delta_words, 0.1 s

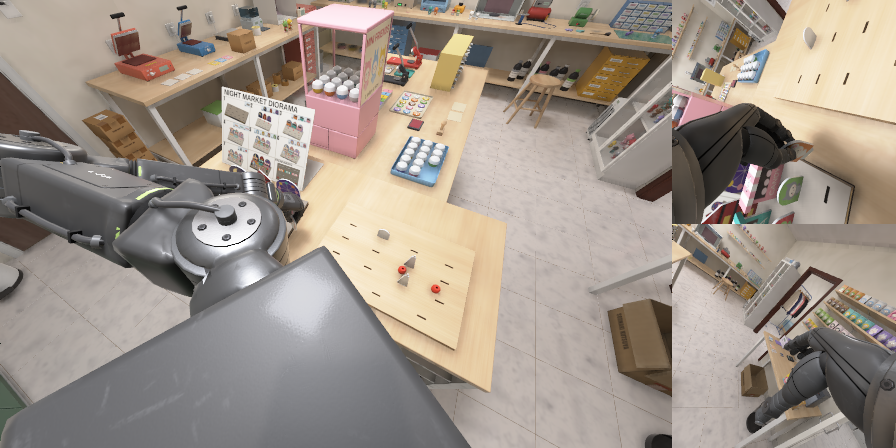R 550 162 -133, 32 92 21, 77 -38 50, 81, tips 13 -10 103, 18 89 104, 3 90 105, -11 90 102, -24 88 86. L -133 544 421, -17 98 11, -82 -8 -56, 0, tips 13 -32 105, 20 -45 105, 5 -46 105, -9 -35 50, -18 -34 45. Base. Head 57 54. Camera 1474, 0 80 59, 100 0 0

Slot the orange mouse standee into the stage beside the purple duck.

R right 0t500500500r500500500 L left 90 down 4 away 20 tipaway 2 ccw 17 tipright 1 close 1t501494498i498503499m500503499r500500500l501501501 B500500500 E499500
